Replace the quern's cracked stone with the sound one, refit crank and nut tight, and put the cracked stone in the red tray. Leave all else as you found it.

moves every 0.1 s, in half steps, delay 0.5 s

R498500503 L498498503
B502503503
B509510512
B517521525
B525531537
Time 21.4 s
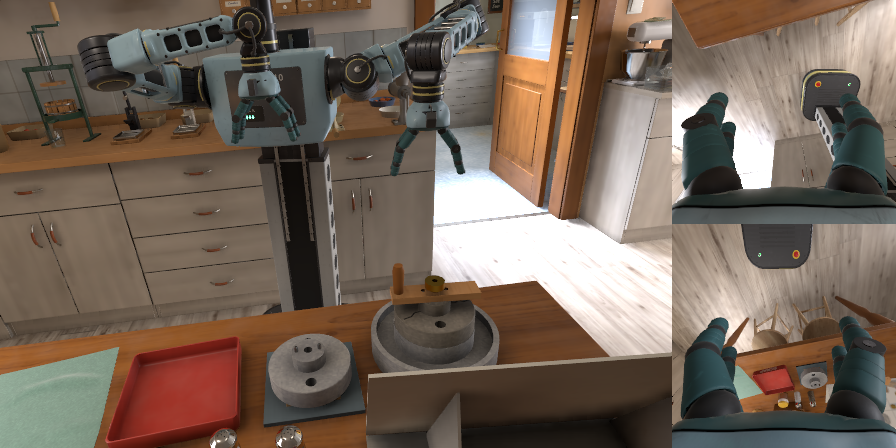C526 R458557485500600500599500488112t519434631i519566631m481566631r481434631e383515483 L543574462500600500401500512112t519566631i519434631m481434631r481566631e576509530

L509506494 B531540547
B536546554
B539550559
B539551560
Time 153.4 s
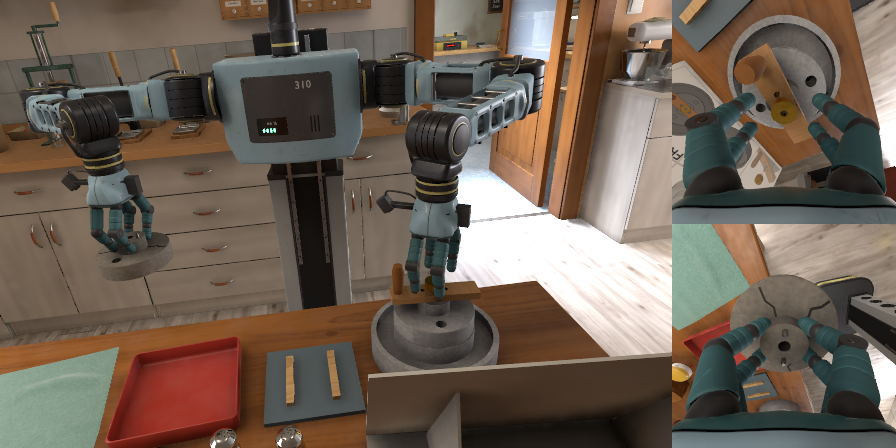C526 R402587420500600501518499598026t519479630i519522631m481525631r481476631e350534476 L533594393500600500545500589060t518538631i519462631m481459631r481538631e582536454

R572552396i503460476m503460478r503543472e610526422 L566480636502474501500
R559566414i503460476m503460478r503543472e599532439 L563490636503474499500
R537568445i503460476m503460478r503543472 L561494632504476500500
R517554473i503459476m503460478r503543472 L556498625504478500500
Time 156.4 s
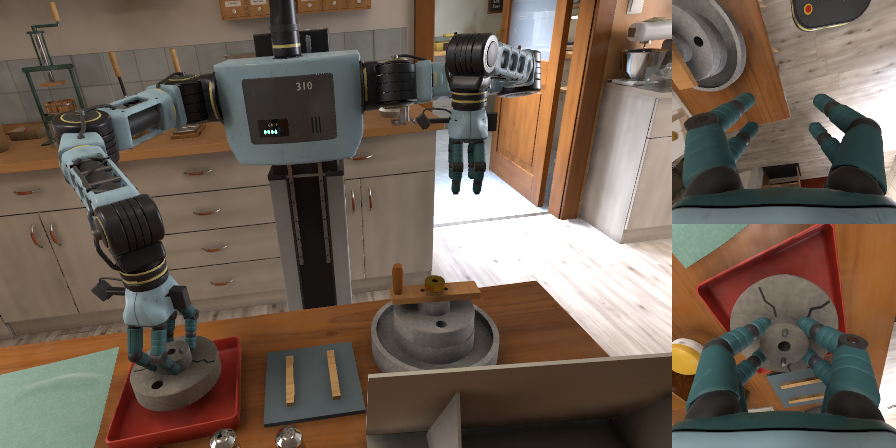C526 R430615375500600500518500598026t519479630i519522631m481525631r481476631e388543437 L557575441500600500516500599060t518538631i519462631m481462631r481538631e601538502

Ri503459476m503460478r503543472
Ri503459476m503460478r503543472
Ri503460476m503460478r503543472
Ri503460476m503460478r503543472
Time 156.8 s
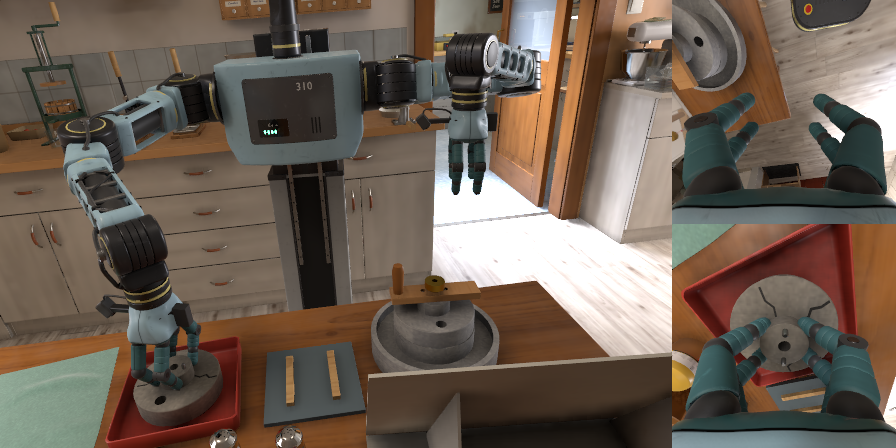C526 R430620375500600500518500598026t519479630i519522631m481525631r481476631e389546437 L557575441500600500516500599060t518538631i519462631m481462631r481538631e601538502

Ri503460476m503460478r503543472
R500500504t499518493i502468484m502468485r502535481
R500498504t500506498i501488496m501488497r501513496
R500496504t500499500i500501500m500501500r500499500
Rt500497500i500503500m500503500r500497500
R499490502t500496500i500505500m500505500r500496500
R499470502t500490500i500511500m500510500r500492500
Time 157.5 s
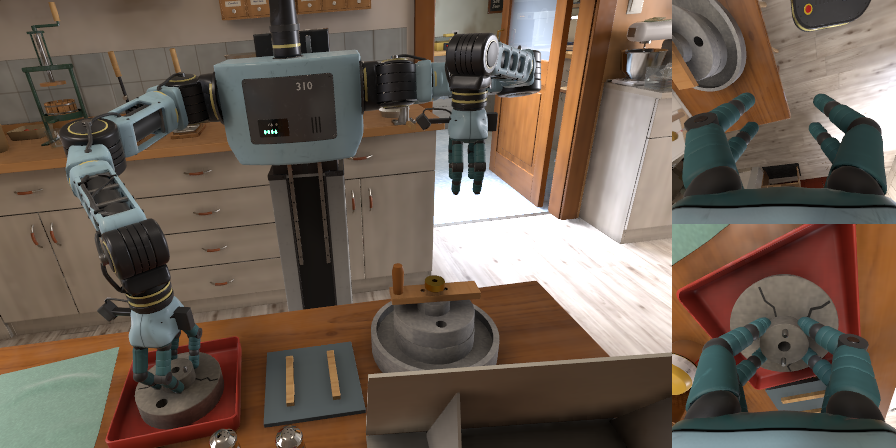C526 R430621375500600500518500598026t519479630i519522631m481525631r481476631e390547437 L557575441500600500516500599060t518538631i519462631m481462631r481538631e601538502

R498448503t500489500r500492500e494472499
R497422505t500493500i500506500m500503500r500496500
R495402511t500498500i500502500m500499500
R491382530t500501500r500501500
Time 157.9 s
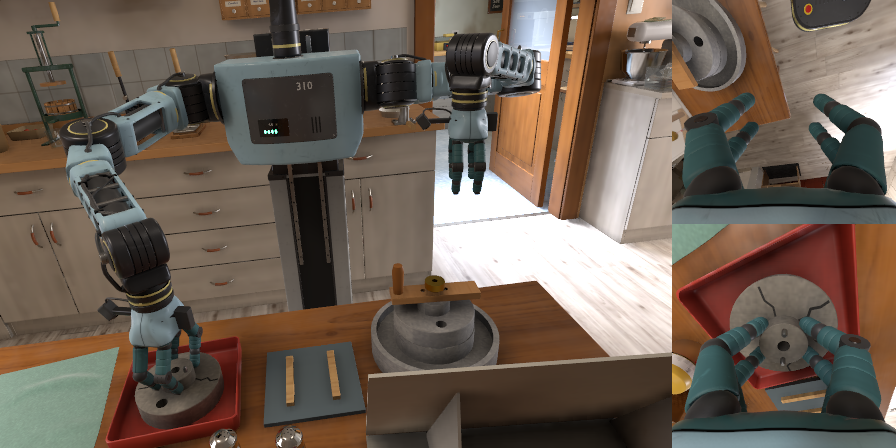C526 R430621375500600500518500598032t519476631i519524631m481528631r481472631e389547437 L557575441500600500516500599060t518538631i519462631m481462631r481538631e601538502

R485370554
R474378587e426442543 L498498503
R466398615
R460430635
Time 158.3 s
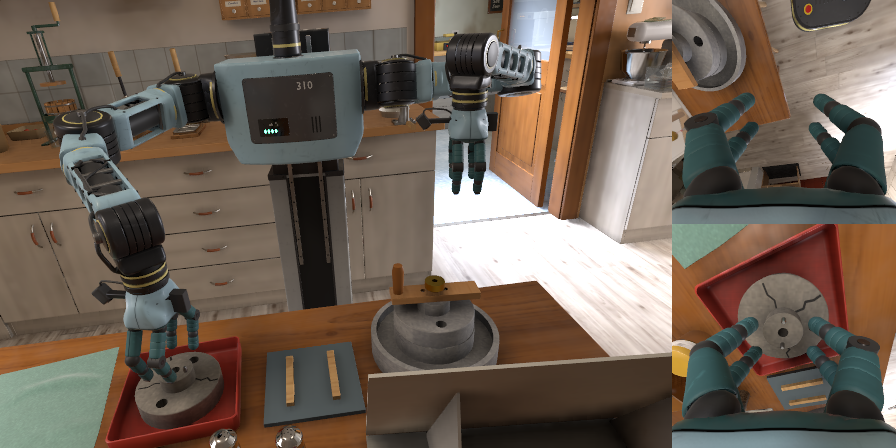C526 R430612375500600500518501598051t519466631i519533631m481535631r481466631e388543437 L557575441500600500516500599060t518538631i519462631m481462631r481538631e601537502

R460454640
R465476620
R473490592
R483496553
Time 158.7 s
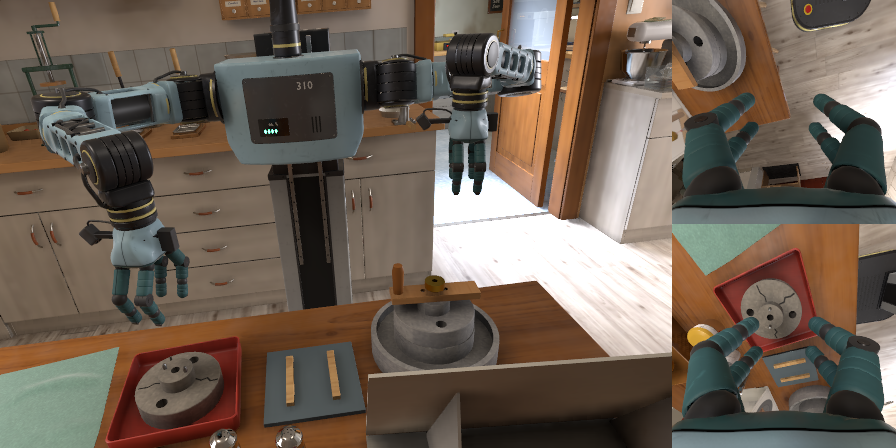C526 R427589387500600498518502598050t519467631i519533631m481533631r481467631e375531445 L557575442500600500516500599060t518538631i519462631m481462631r481538631e601537502

hold
R497500508
hold
hold
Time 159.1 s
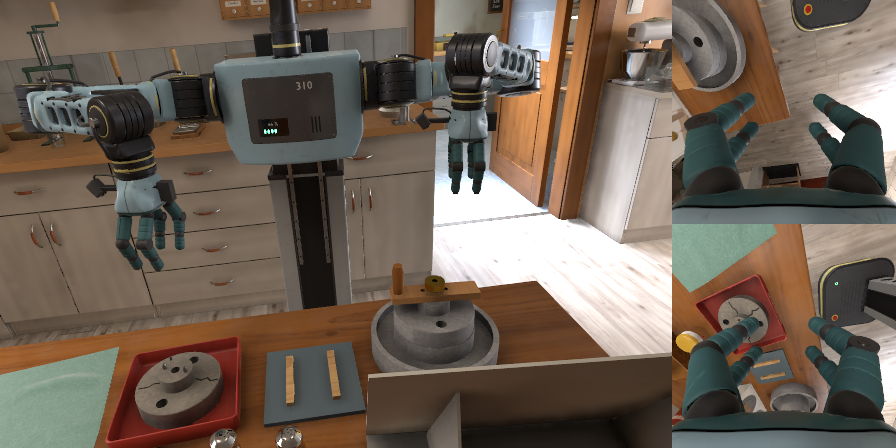C526 R421583406500600498518502598050t519467631i519533631m481533631r481467631e363530455 L557575442500600500516500599060t518538631i519462631m481462631r481538631e601537502

hold
hold
hold
R499500502
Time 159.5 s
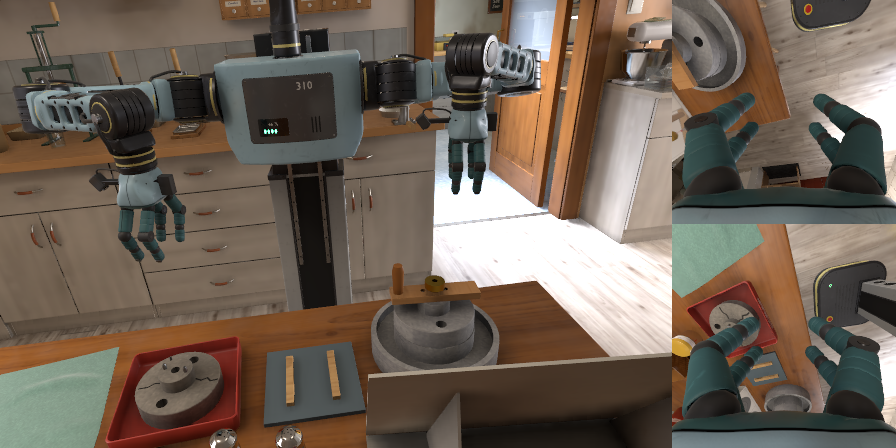C526 R420583411500600500518500598050t519467631i519533631m481533631r481467631e360531459 L557575442500600500516500599060t518538631i519462631m481462631r481538631e601537502

hold
hold
R499500502
hold
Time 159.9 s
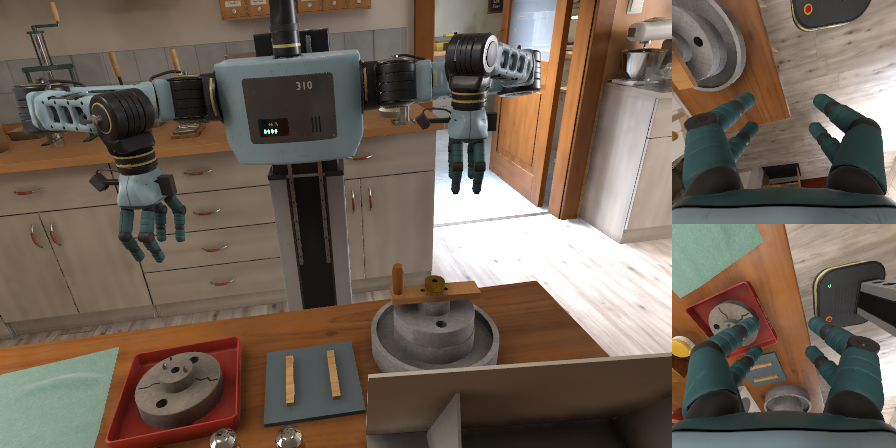C526 R420583411500600500518500598050t519467631i519533631m481533631r481467631e360531459 L557575442500600500516500599060t518538631i519462631m481462631r481538631e601537502

hold
hold
hold
hold
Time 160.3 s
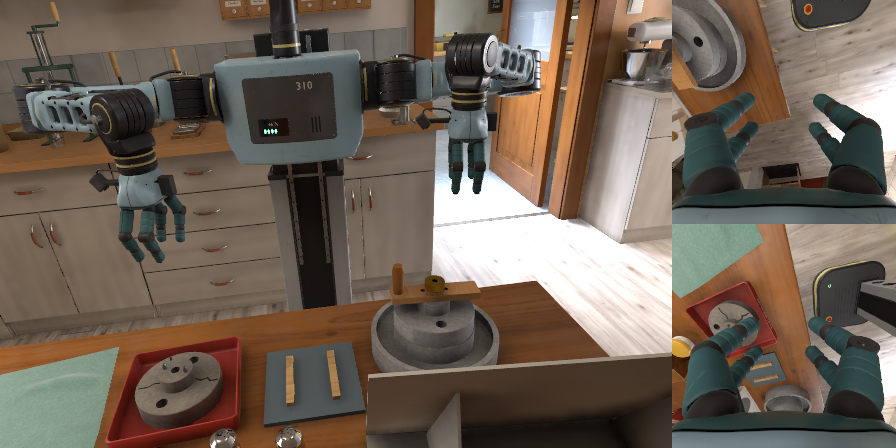C526 R420583411500600500518500598050t519467631i519533631m481533631r481467631e360531459 L557575442500600500516500599060t518538631i519462631m481462631r481538631e601537502

done
